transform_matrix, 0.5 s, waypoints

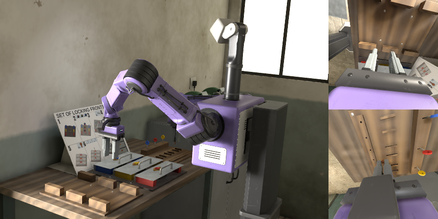R 474 -386 86, 0 0 -100, 100 -4 0, 8. L 450 240 158, 0 0 -100, 100 -5 0, 36. Base. Camera -501 1572 667, 47 -86 -19, -87 -48 6
right matrix: 0.040 0.999 -0.002 0.474 0.999 -0.040 -0.001 -0.386 -0.001 -0.002 -1.000 0.086; gripper: 0.008
left matrix: 0.045 0.999 0.003 0.450 0.999 -0.045 0.000 0.240 0.000 0.003 -1.000 0.158; gripper: 0.036
base: 0.000 0.000 0.000

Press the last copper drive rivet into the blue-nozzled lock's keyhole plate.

right matrix: 0.040 0.999 0.002 0.565 0.999 -0.040 0.003 -0.182 0.003 0.002 -1.000 0.100; gripper: 0.000
left matrix: 0.045 0.999 0.002 0.450 0.999 -0.045 -0.001 0.240 -0.001 0.002 -1.000 0.158
base: 0.000 0.000 -0.001
